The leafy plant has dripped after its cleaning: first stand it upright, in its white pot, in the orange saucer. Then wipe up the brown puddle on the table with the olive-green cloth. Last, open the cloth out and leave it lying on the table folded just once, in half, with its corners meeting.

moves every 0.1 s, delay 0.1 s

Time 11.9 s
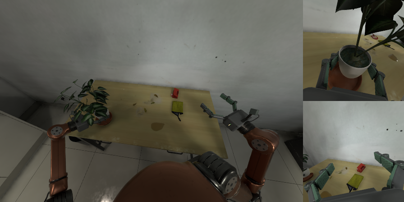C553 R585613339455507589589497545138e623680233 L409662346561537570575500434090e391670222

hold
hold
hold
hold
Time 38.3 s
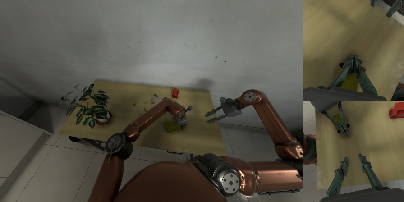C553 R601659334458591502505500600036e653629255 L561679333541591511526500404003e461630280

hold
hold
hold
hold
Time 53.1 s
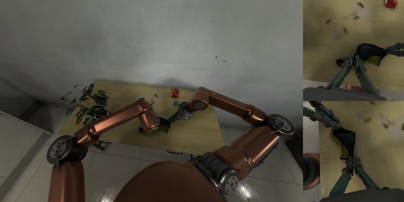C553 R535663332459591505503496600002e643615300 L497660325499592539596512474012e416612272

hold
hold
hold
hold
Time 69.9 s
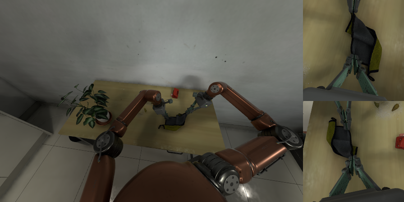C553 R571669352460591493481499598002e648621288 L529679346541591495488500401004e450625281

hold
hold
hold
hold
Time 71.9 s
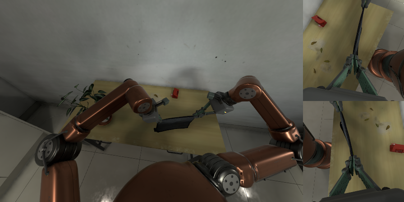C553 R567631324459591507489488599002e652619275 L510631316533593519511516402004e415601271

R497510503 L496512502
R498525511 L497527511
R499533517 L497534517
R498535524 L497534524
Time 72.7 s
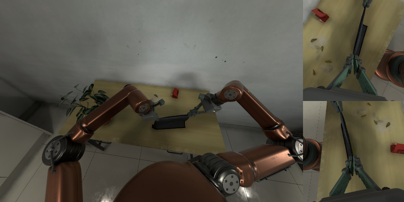C553 R564647336458590507490488599002e651621277 L507647329532593520512517402004e414609272

R496531543 L494531543
R496530542 L494531541
R495528539 L494529538
R497520528 L495520527
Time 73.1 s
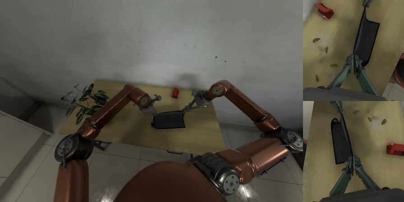C553 R562659352458590506490488599002e649620285 L505659344532593519512516402004e420615274

hold
hold
hold
hold
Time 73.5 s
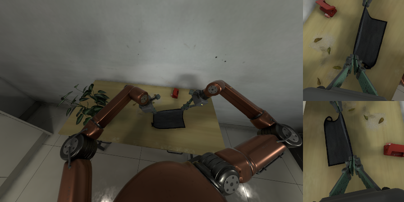C553 R562662357458590508490487599002e647619290 L505662349532593520512517402004e423617275

hold
hold
R502500506 L501500506
R504501513 L503501513
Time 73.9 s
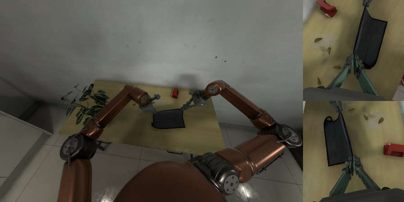C553 R562662357458590508490487599002e647619289 L505662349532593520512517402004e423617275

R506502520 L505502520
R506503523e496492511 L506502523
R506502524 L506502524
R507502524 L506502524
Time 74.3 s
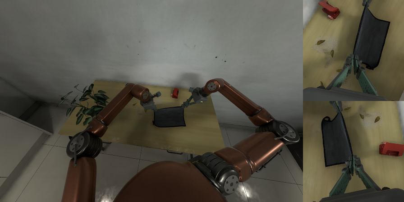C553 R563664364458590507490488599002e646618293 L506664356532593520512517402004e428616277

R507502522 L505503523
R506502519 L505502520
R503500512 L503501512
L501499505
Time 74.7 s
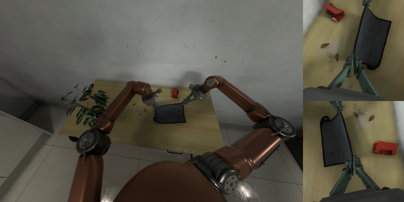C553 R565665372458590507490488599002e644616297 L508665364532593520512517402004e437615280

L499499501
hold
hold
hold
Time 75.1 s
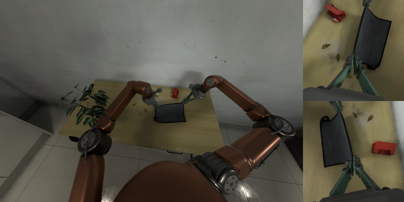C553 R565665373458590508490487599002e643616298 L508665365532593520512517402004e439615280

R501500485502500499500 L500499490502500500500
R502500471504501499500 L501499479503501500500
R502499462506501498500 L501500471504502500500e470510493
R502499464506502499500 L502500470504502501500e474510493
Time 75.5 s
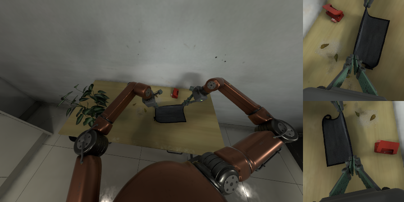C553 R566665367459590511491484598002e645618294 L509665360532592522512520403004e435616279

R503503468505501498500 L503505472503502501500e477510492
R503508471504501499500 L504510474503502500500
R503511473505501499500 L503516475503502500500
R502514477505502499500 L502521477503502500500
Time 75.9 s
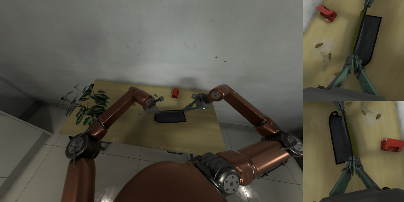C553 R567666355461590518492477597002e650623281 L510667351532591526509524403004e426619276

R501514482504501499500 L502522483
R500511485 L501521487501501500500
R499508488501500499500 L500518490
R498507490 L499514491501501500500
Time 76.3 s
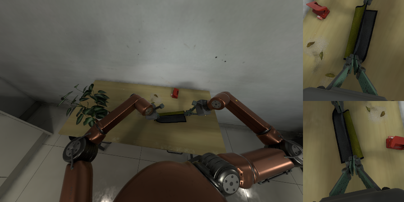C553 R568671349462590522493473596002e651627272 L511675345532590528508527404004e421624274

R496506490 L497507490
R495505489e502498493 L495503488
R492504488 L492501485
R491503488 L490500483
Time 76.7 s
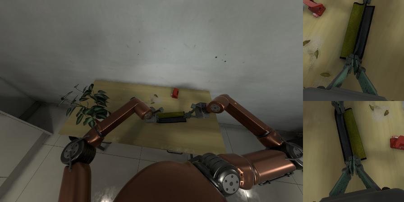C553 R566674345462590523493473596002e652627270 L510678341533590529507528404004e418627272

R488502489 L487500481
R489502489 L487500481
R491501492 L490500485
R496501496 L495499493499500501500
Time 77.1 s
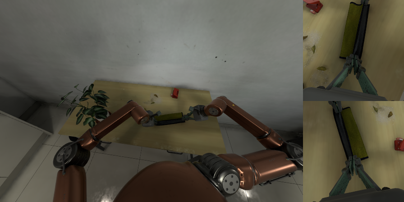C553 R562675341463590523493473596002e652627270 L506678334533590529507528404004e412627269

R502502500 L500495502
R506504501 L504490508
R508505501 L505491509500500500500
R507505501 L505496508
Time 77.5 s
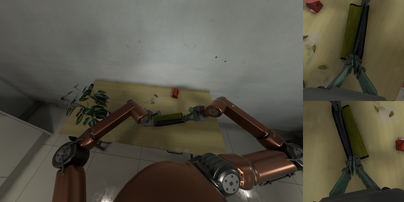C553 R563676341462590522493473596002e652627269 L506676335532590528507527404004e412626269

R506504501 L505503506
R505503500 L504505505
L502504503
L500502501
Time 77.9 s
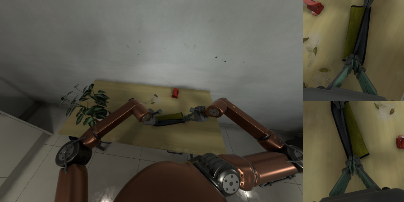C553 R565677341462590522493473596002e652628267 L508676337532590528507527404004e414626270

R500500500501500500500
hold
hold
R500486499499500500500 L500487499499500500500
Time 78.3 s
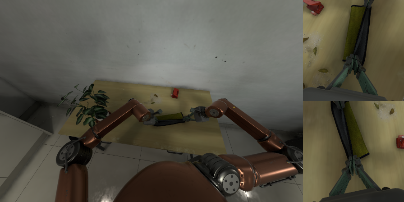C553 R565677341462590523493473596002e652628266 L508677337532590528507527404004e415626270

R500472499497500501500 L499474499498500500500
R500461499496500501500 L499462499498500500500
R500459499496499501500 L499459498497500500500
R500458500496499501500 L500457498497500500500
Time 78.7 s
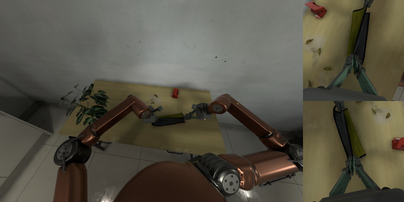C553 R565668341461590520493476597002e652626269 L508668337533591526507525404004e415622271

R500456499496499501500 L499456497497500500500
R500452495496499501500e499482514 L499452493497500500500
R500448490495499501500e499480513 L499449488497500500500
R499446483495499501500e498480512 L499446482497500500500
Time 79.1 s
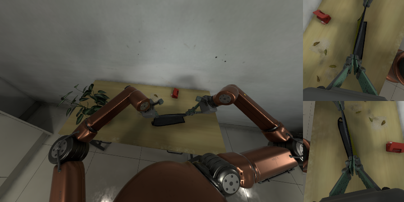C553 R565651340460590514491481598002e652621274 L507651336533592522507521403004e416613272

R499447479495499501500 L499447478497500500500
R499452478496499501500 L498451477497500500500
R499457479 L498456478
R499462481 L498462480
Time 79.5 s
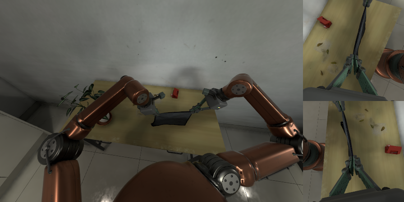C553 R565633333458590509491486599002e651615278 L507633328533592519507518402004e416602272

R498465482499500500500 L498466481
R498469482e498488506 L498470481
R499474482 L498474483
R499484487 L499483488
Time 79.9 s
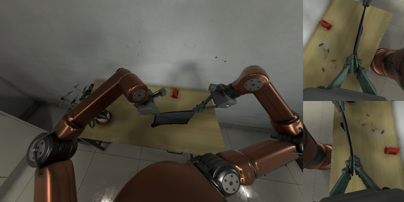C553 R564620326458590508491486599002e650611281 L507621321533592519507518402004e415595270

hold
hold
hold
hold
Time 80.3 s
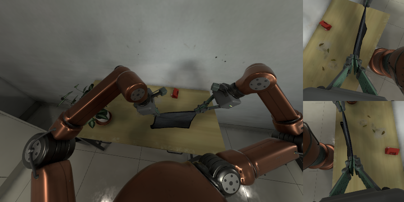C553 R564618324458590508490487599002e650610281 L507618319533592519507518402004e415592270

hold
hold
hold
hold
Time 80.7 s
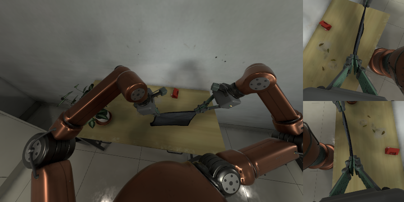C553 R564618324458590508490487599002e650610281 L507618319533592519507518402004e415592270

hold
hold
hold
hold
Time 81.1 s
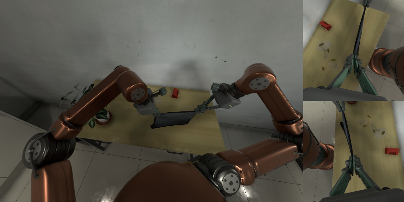C553 R564618324458590508490487599002e650610281 L507618319533592519507518402004e415592270

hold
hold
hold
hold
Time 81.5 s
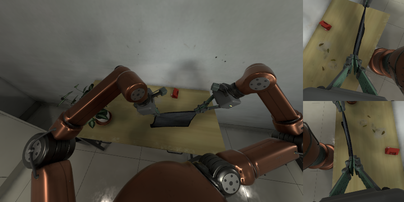C553 R564618324458590508490487599002e650610281 L507618319533592519507518402004e415592270

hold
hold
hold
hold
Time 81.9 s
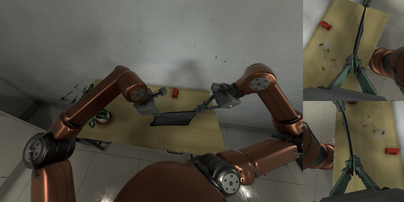C553 R564618324458590508490487599002e650610281 L507618319533592519507518402004e415592270

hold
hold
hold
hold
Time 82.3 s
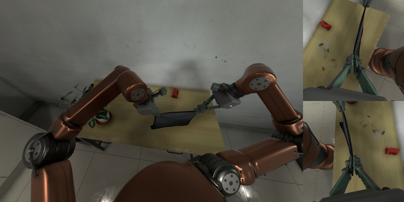C553 R564618324458590508490487599002e650610281 L507618319533592519507518402004e415592270

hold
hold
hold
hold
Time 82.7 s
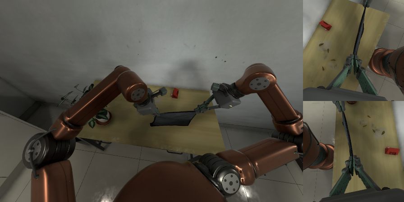C553 R564618324458590508490487599002e650610281 L507618319533592519507518402004e415592270

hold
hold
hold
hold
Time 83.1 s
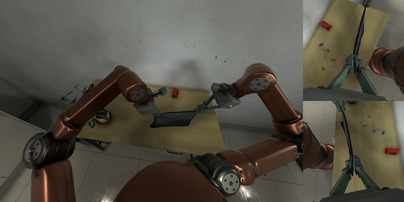C553 R564618324458590508490487599002e650610281 L507618319533592519507518402004e415592270

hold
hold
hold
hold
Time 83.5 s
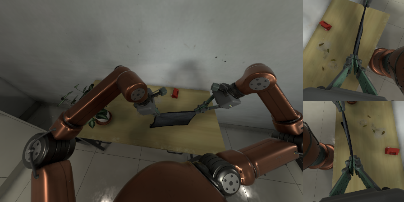C553 R564618324458590508490487599002e650610281 L507618319533592519507518402004e415592270

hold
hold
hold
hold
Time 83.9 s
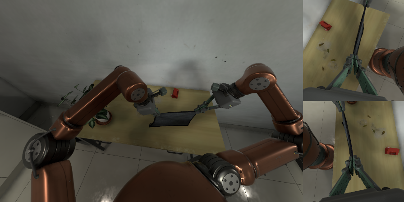C553 R564618324458590508490487599002e650610281 L507618319533592519507518402004e415592270

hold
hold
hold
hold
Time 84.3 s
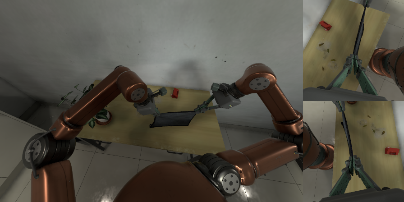C553 R564618324458590508490487599002e650610281 L507618319533592519507518402004e415592270

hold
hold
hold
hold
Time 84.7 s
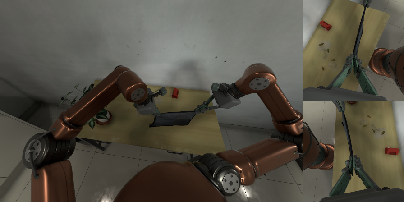C553 R564618324458590508490487599002e650610281 L507618319533592519507518402004e415592270

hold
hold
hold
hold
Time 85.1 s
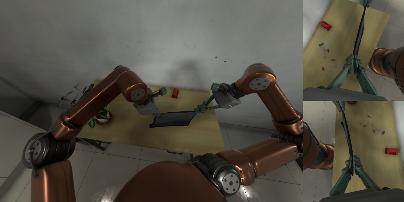C553 R564618324458590508490487599002e650610281 L507618319533592519507518402004e415592270

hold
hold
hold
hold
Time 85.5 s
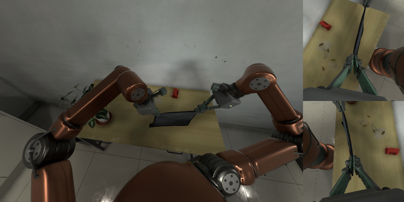C553 R564618324458590508490487599002e650610281 L507618319533592519507518402004e415592270

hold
R499499517 L498499516
R499499525 L498499525
R500499496 L500500496e500504501
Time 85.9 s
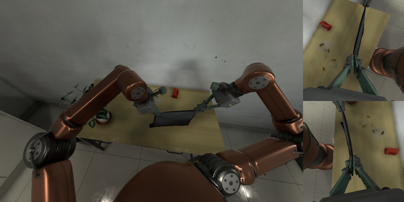C553 R564618328458590508490487599002e650610282 L506617323533592519507518402004e415592271

R503500460e506511480 L502501460
R502498479e503504489 L500498479
R498498521 L497497522
R499502516 L498502517
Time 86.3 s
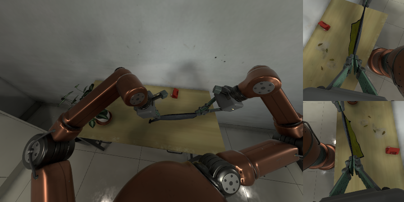C552 R564617324458590510491485598002e651612281 L507617319533592520507519402004e414593272

R502503476 L502504476
R503497465 L502497464
R500495493e501498497 L499494493
R498501522e497489508 L496502522
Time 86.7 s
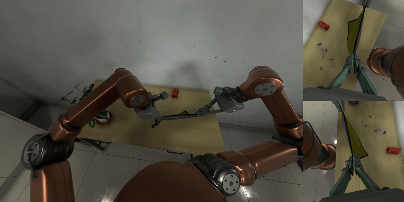C552 R564617320458590510491485598002e651613282 L507617315533592520507519402004e413593272

Re498493506 L498505521
hold
hold
L499500500
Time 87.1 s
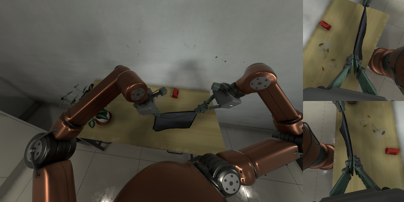C552 R564617324458590508490487599002e650610282 L507617319533592519507518402004e415593271

L500502503
hold
hold
hold
